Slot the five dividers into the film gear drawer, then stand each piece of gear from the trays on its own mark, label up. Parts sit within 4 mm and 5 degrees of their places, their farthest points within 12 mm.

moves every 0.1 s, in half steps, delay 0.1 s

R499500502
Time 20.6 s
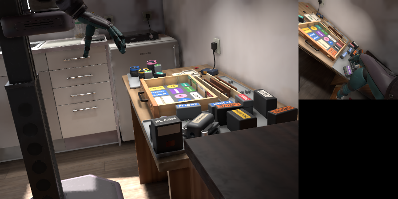C518 R460536504500600500597500523096t515488623i521606624m504606625r487607622l472604602e407409531

B502497500
B506488500
B512475500
B517462499
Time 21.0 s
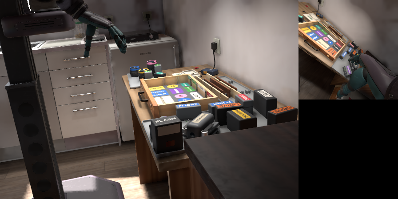C518 R462535501500600500597500523096t515488623i521606624m504606625r487607622l472604602e410409527

B522452499
B525445499
R502500499 B527442499
B527442499
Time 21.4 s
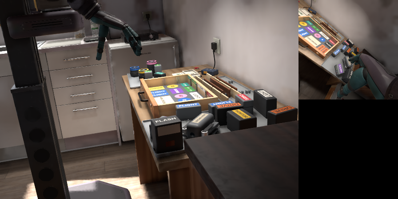C518 R477536481500600500597500522096t515488623i521606624m504606625r487607622l472604602e425409508

B526444499
B523449499
B520457499
B515468499
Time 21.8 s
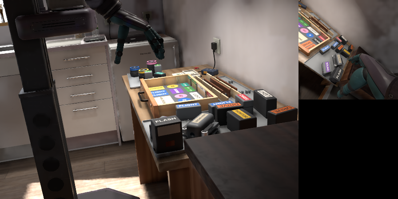C518 R492536462500600500598500522096t515488623i521606624m504606625r487607622l472604602e439409489

B510480500
hold
hold
hold
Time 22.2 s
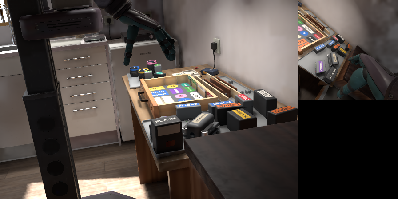C518 R495536458500600500598500522096t515488623i521606624m504606625r487607622l472604602e443408485

hold
hold
hold
hold
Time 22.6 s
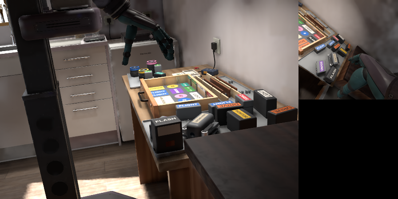C518 R495536458500600500598500522096t515488623i521606624m504606625r487607622l472604602e443409485

hold
R499500502
R499508502e500508500
R499522502e500522500
R499540502e499540498
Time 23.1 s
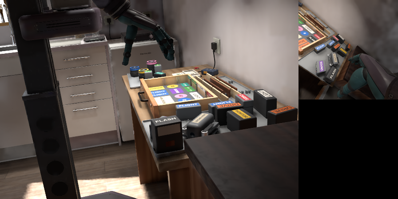C518 R495536458500600500598500522096t515488623i521606624m504606625r487607622l472604602e443410484

R501556502e500554494
R500564500e502562491
R500564500e500562494
R500560500e499560498
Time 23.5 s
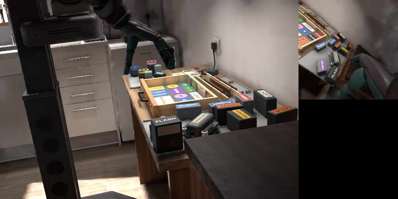C518 R495545458500600500598500522096t515488623i521606624m504606625r487607622l472604602e443418483

R499560502e500560500
R499556502e501558502
R499558502e501558502
R501558502e500560500
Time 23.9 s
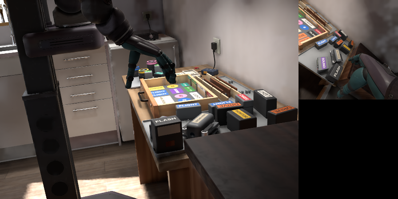C518 R495554458500600500598500522096t515488623i521606624m504606625r487607622l472604602e443427483

R501558502e501558502
R501554502e499556502
R499546502e498550509
R499530502e499536511
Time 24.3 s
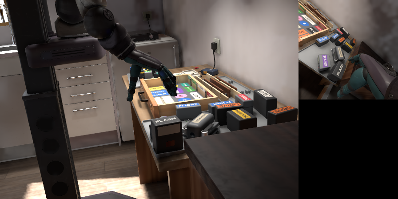C518 R495562458500600500598500522096t515488623i521606624m504606625r487607622l472604602e443434483

hold
hold
hold
hold
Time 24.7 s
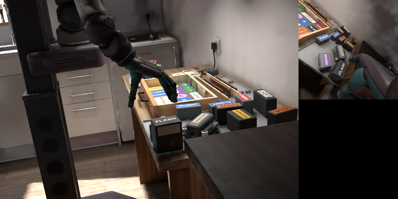C518 R495566458500600500598500522096t515488623i521606624m504606625r487607622l472604602e443439485

R505504517t500506501i500494501m500493500r500493500l500495503
R511506538t500512501i500488501m500488500r500488500l500491505
R525512572500502500500t500513501i500486501m500488500r500488500
R536516602t500513500i500488500m500488500r500488500l501490504e498494507
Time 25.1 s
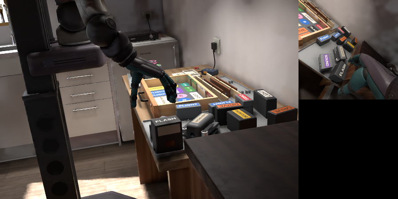C518 R497567462500600500598500522081t515499624i521594626m504596625r488596622l472597606e443438485

R544520629500504500500t500512500i500489500m500488500r500488500l501490503e494500500
R548522642500504500500t500512500i500489500m500488500r500488500l500491502e483510484
R544520633500504500500t500513500i500489500m500488500r500488500l500486501e474522470
R536518614t500511500i500488500m500488500r500488500l500488500e474530460
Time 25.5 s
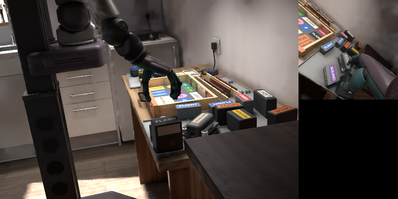C518 R504570482500600500598500520053t515513624i521580626m504581625r488581622l472584609e441439484

R529514598t500510500i500488500m500488500r500488500l500489500e501522475
R527514592t500509500i500487500m500488500r500488500l500489500e552502507
R531516599500502500500t500509500i500488500m500488500r500488500l500489500e608484547
R537518610500504500500t500510500i500494500m500495500r500495500l500495500e642478577
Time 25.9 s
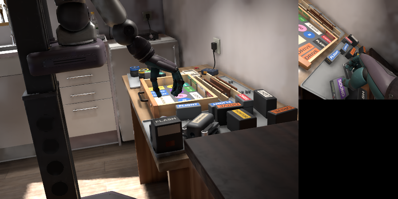C518 R509572497500600501598500519026t515525625i521565626m504566626r488566622l472569610e446441483

R545520622t500504500i500496500m500495500r500495500l500495500
R549520636498506501500t500504500r500498500
R551522645t500502499i500497499m500498499
R553524651498506499500t501511497i500494498m500496499
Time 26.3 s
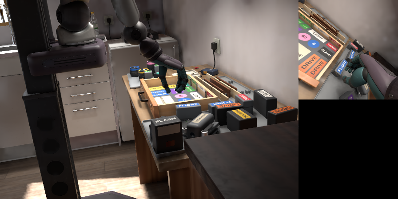C518 R516576517500600501599500517015t515531624i521561626m504562625r488562622l472564610e470439498

R549524644t500502500i500501500m500499500
R542520627498504499500i500502501
R532514601i500503501
R522510573500502500500m500501500
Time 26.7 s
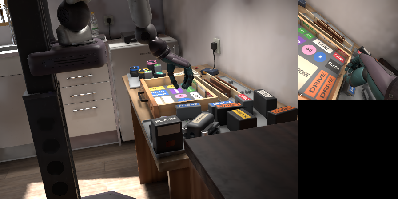C518 R524579537500600500599500515012t515533624i521561626m504560625r488562622l472564610e486441517

R514506546
hold
hold
hold
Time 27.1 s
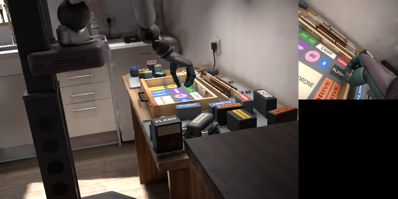C518 R525580543500600500599500515013t515533624i521561626m504561625r488562622l472564610e489442522

hold
R498500501
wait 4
R498498499
hold
hold
R501484504t500504499i500498499m500499500r500496500l500497500
R508472514501500496500t501514496i500492498m500497499
R525468543501500489500t500506498i500497499m500499499r500497500
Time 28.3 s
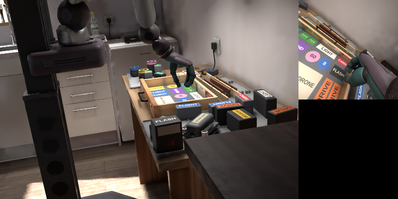C518 R526579543500600500599500515010t515535624i521560625m504561625r488560622l472562610e488441523

R544474570503500482500t502515494i499492497m500496498
R565488600503500476500t499494503i500502502m500499501
R578500617504500472500t500502500i500498500m500499500
R586510627504500470500t500495502i500501501m500501501e562552584
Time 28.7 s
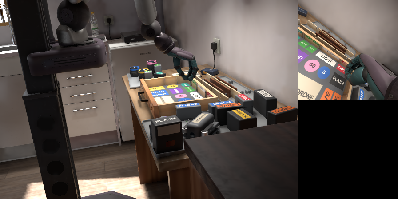C518 R533575554509600501599491515000t515542622i521556625m504558625r488558622l472561609e491442532

R586518629505500469500t500495501i500502500m500500501
R584530627505500469500m500500501
R579544618504502470500
R561562594503502476500
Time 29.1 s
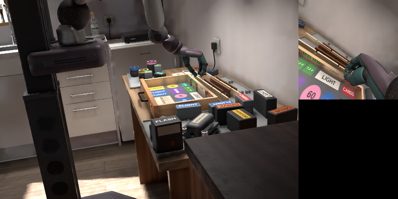C518 R546578571523597503596477514005t515537624i521557625m504558625r488558622l472561609e499449542

R543572567503500482500
R523568537
R509552516
R497532505
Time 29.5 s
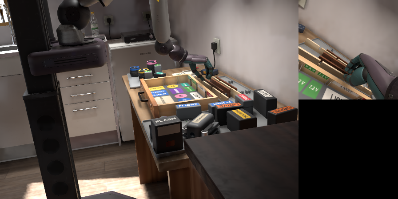C518 R555589584533594505593467514007t515536624i521558625m504558625r488558622l472561609e509466552

R487514500499500498500
R482504497
R478502496t500498501
R478502496
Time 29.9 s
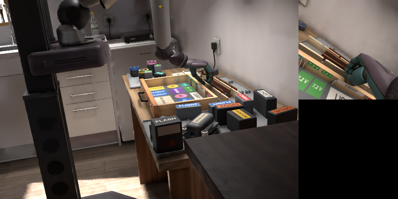C518 R554591584534594505593465514003t515540623i521558625m504558625r488558622l472561609e510468553

R475500495t500493502
R474500495t499490503
R474500495t499488504
R476500497t499485504
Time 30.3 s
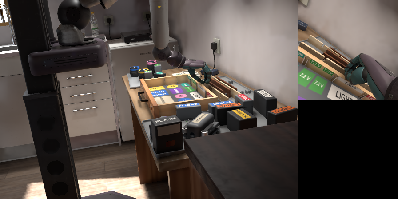C518 R552591584535594504593465513000t516545622i521558625m504558625r488558622l472561609e510468553

Rt499482504
Rt498480504
R487500498t498478505
Rt498477505
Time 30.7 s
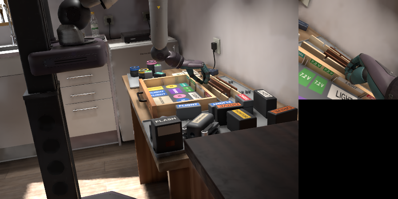C518 R551591584535594504593465513000t516544622i521558625m504558625r488558622l472561609e510468553

Rt498477505
Rt499477504
Rt499476504
Rt499476503
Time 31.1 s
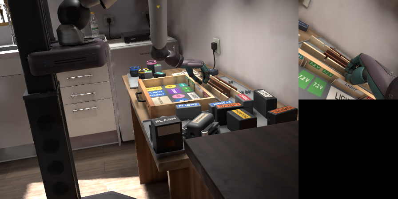C518 R550591584535594505593465513003t515539624i521558625m504558625r488558622l472561609e509467553

hold
Rt499477502
hold
hold
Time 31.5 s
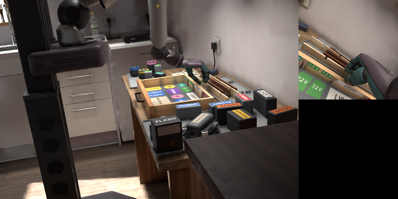C518 R550590584535594505593465513008t515535624i521558625m504558625r488558622l472561609e509467553

hold
Rt500481503
Rt500482503
Rt500483503
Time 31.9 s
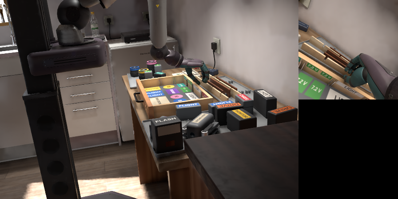C518 R550590584535594505593465514010t514533624i521558625m504558625r488558622l472561609e509466553

Rt500484502
Rt500486502
R493510496
R495498497t501487502
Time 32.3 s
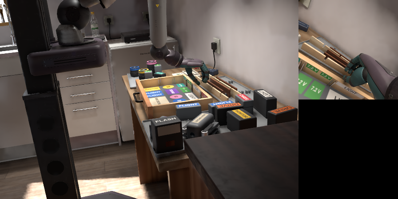C518 R550590584534594505593465514011t514532625i521558625m504558625r488558622l472561609e509466553

R499486496t501488502
R514478498500498500500t501489502
R529476498500496500500t501492501
R533484499500494500500t500497500
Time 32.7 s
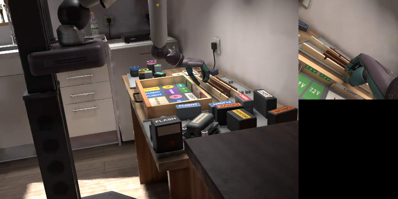C518 R550589584534594504593466514016t515526627i521558625m504558625r488558622l472561609e508465553

R531498499t500507499
R521504500t500512498
Rt500511498
Rt500507498
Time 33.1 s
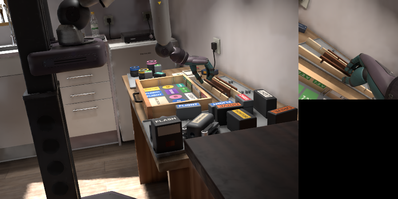C518 R555588584534594505593466516012t515531626i521558625m504558625r488558622l472561609e508464551

R499500498
hold
hold
R501510498
R503522497
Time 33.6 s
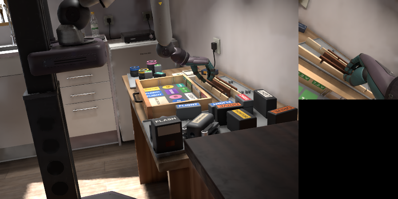C518 R556588584534594505593466516008t516535624i521558625m504558625r488558622l472561609e508465551

R503532495
R503534495
R501526496
hold
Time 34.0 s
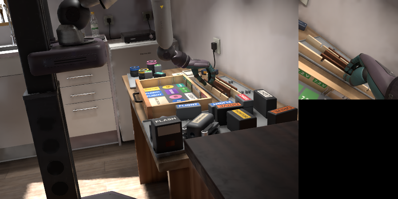C518 R556592584534594505593466516008t516535624i521558625m504558625r488558622l472561609e510468552

R498506499
hold
hold
R493502498
R489500497e502502491
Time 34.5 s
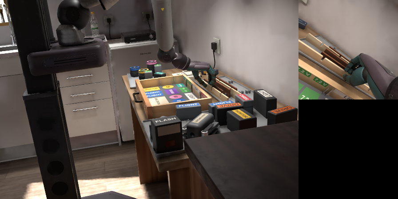C518 R557594584534594505592465516008t516535624i521558625m504558625r488558622l472561609e511470552

R482500497
R482500495
R484500496
R491498497m500498500
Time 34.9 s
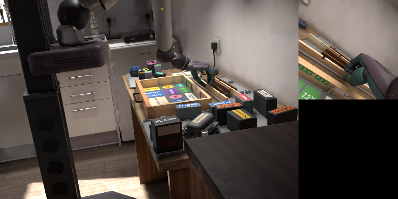C518 R555594583534594505592465516008t516535624i521558625m504559625r488558622l472561609e511470551

hold
hold
R500498500
R504498501m500501500
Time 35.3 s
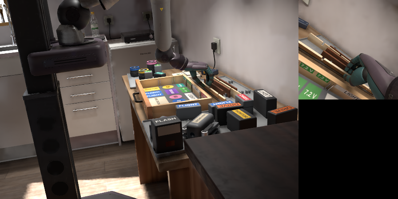C518 R554594583534594505593466516007t515535624i521558625m504557625r488558622l472561609e511470551

hold
hold
hold
hold
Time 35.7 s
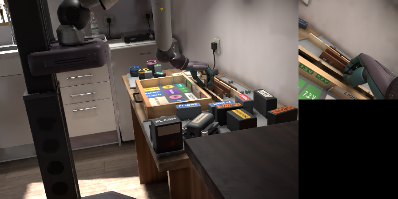C518 R555594583534594505593466516007t515535624i521558625m504558625r488558622l472561609e511470551

R498500499499500511500t500498500i500502500m500502500r500502500l500502500
R498506501497500520500
R500510500495500526500
R502514499496500528500
R502512499497500524500
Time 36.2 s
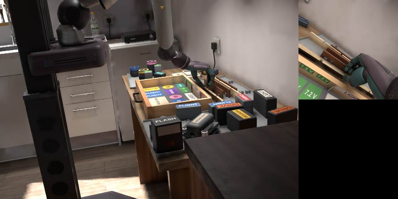C518 R555595583525597504595475517011t515534624i521560625m504560625r488560622l472562610e510467551

R502512499r500498500l500498500
R502508499500500500500t500505499i500498500m500498500
R502506499504500484500t500502500
R504504499504500472500t500504499m500499499r500496500l500496500
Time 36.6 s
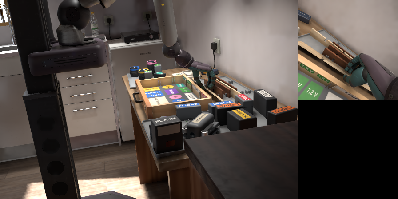C518 R555597583517598503597483517010t515534624i521560625m504560625r488559622l472561610e509466551

R502504499506500465500t500504499i500499499m500499499
R502502499507500467500t500505498i500498499r500496500l500496500
R500502500507500473500t500504499m500499500r500498499
hold
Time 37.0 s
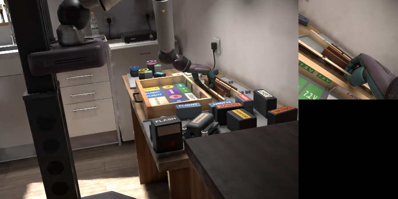C518 R556597584534594506593466516005t515537623i521557624m504558625r487556622l472557610e513474551

Rr500498499
R500500500501500496500r500499500
hold
hold
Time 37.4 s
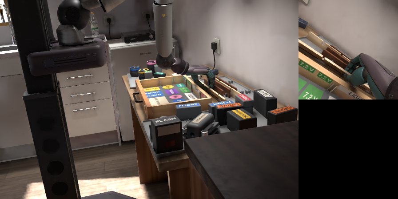C518 R556597584539592507591461516004t515538623i521557624m504557625r487556622l472556610e513476552

Rr501498499
R499500498
hold
Rr500499500
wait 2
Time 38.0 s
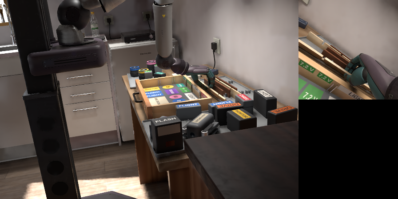C518 R556597584539592507590460516004t515538623i521557624m504557625r488556622l472556610e513476552

R499488498r500498499
R499474498
R499456498
R498440499
R489428497499504504500
